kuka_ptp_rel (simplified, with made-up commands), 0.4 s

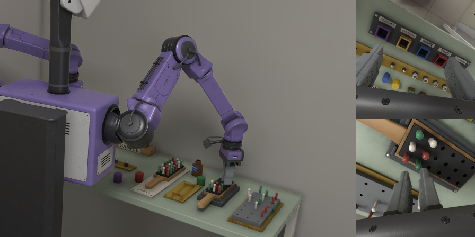R joints 144 8 -38 112 38 -44 13, 392 -486 84, 0 0 -100, 86 52 0, 16. L joints 144 44 61 130 99 92 -127, 339 121 232, 0 0 -100, -13 99 0, 94. Torso joints 767. Base. Camera -1308 -760 847, 92 26 -31, 30 -95 10

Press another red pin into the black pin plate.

R: PTP_REL {A1 1.38, A2 9.88, A3 -8.57, A4 -5.20, A5 -3.70, A6 -1.67, A7 -7.48}
R: GRIP(18.5)
L: PTP_REL {A1 -0.02, A2 0.17, A3 -0.15, A4 -0.02, A5 -0.09, A6 0.01, A7 -0.19}
